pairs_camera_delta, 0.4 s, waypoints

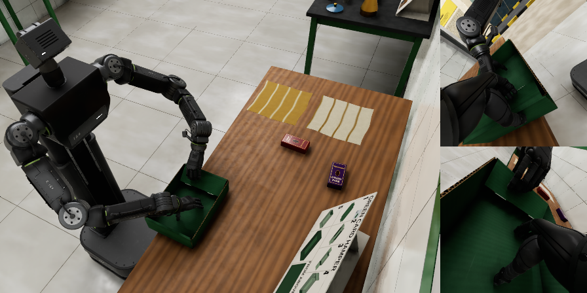R -131 262 1459, 6 67 74, 74 -53 42, 81, tips 13 -10 103, 18 90 104, 3 90 105, -10 90 102, -24 88 85. L -109 112 1522, 7 65 75, 35 -72 60, 40, tips 12 -11 104, 18 -66 106, 3 -60 105, -10 -58 102, -23 -61 92. Base. Camera 2075, -7 -66 -75

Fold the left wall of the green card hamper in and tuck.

R: position x=+0 y=+3 z=+3 rotation rx=-0.4 ry=-0.5 rz=+0.5 thumb thumb_x=+0 thumb_y=+0 thumb_z=+0 index index_x=+0 index_y=+0 index_z=+0 middle middle_x=-1 middle_y=+1 middle_z=+1 ring ring_x=+0 ring_y=+0 ring_z=+0 little little_x=+0 little_y=+0 little_z=+0 | L: position x=+1 y=+3 z=+5 rotation rx=+0.1 ry=-0.1 rz=+0.1 grip=-15 thumb thumb_x=+2 thumb_y=-10 thumb_z=-1 index index_x=+0 index_y=+2 index_z=-1 middle middle_x=+0 middle_y=+0 middle_z=+0 ring ring_x=+0 ring_y=+0 ring_z=+0 little little_x=+0 little_y=+0 little_z=+0 | base forward=+0 left=+0 turn_left=+0.0
